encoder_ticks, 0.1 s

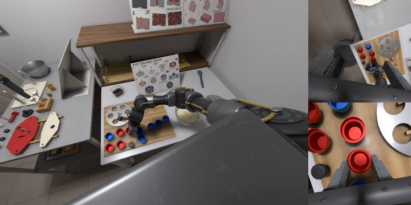R joints 49 15 -80 90 -63 -35 71, 437 2 796, 9 34 -94, 97 -26 0, 51. L joints 146 35 -132 115 -68 37 -154, 460 301 1242, 0 0 -100, 72 -69 0, 110. Torso joints 825. Base. Head -26 54. Camera 116 -31 1511, 53 -25 -81, -43 -90 0
2609,2216,1140,3076,1332,1650,2855,51,3704,2450,547,3353,1278,2466,298,110,825,0,0,2048,1756,2666

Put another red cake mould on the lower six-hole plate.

2619,2216,1147,3095,1307,1650,2882,40,3704,2451,547,3354,1278,2466,298,110,825,0,0,2048,1756,2666
